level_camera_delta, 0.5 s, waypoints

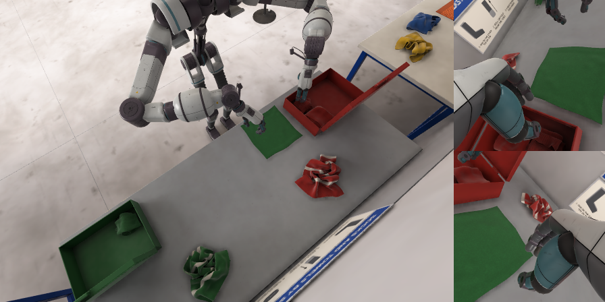R 71 1001 609, 0 100 0, 89 0 -46, 45, tips 21 25 153, 30 90 155, 6 91 155. L 334 977 799, 3 100 7, 13 -7 99, 45, tips 21 -25 153, 30 -90 155, 6 -90 155. Base. Camera 1988, -6 90 42, 100 7 0

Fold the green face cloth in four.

R472536580500526500501t500500500i500500500m500500500 L398558515490451500501t500500500i500500500m500500500 B500500500
